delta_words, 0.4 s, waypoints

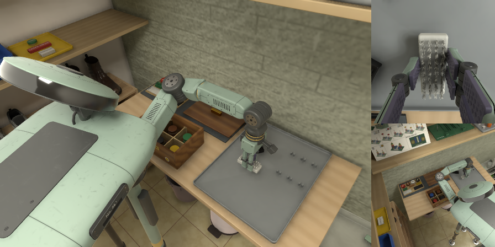R 187 791 599, 1 100 0, -68 1 -73, 35. Base. Camera 864, -6 69 73, 100 8 0

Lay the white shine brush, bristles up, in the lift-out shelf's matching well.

R left 84 up 54 away 113 tipaway 0 close 10 B500500500
